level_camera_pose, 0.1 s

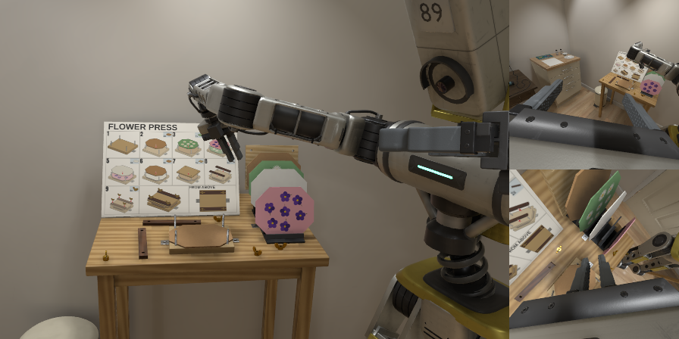R -37 350 1267, 44 89 9, 84 -38 -39, 17. L 171 103 457, -74 20 64, 67 20 72, 110. Base. Camera 576, 2 29 96, 100 -5 0
R491587567544589509584462461017 L543526364426520564567520572110 B500500500

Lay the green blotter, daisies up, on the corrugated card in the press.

R498584575525596492576475440017
